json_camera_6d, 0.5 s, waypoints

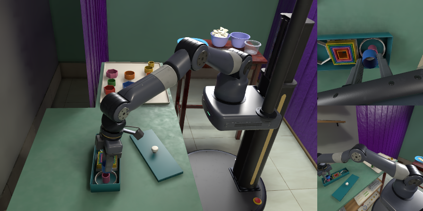R -170 192 913, -21 84 51, 36 55 -76, 33. Base. Camera 754, 6 -83 -56
{"arm": {"position": [-0.170, 0.192, 0.913], "rotation": [0.911, -0.023, 0.411, 0.356, 0.545, -0.759], "gripper": 0.033}, "base": [0.000, 0.000, 0.000]}

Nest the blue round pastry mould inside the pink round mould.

{"arm": {"position": [-0.175, 0.201, 0.907], "rotation": [0.910, -0.018, 0.414, 0.357, 0.542, -0.761], "gripper": 0.024}, "base": [0.000, 0.000, 0.000]}
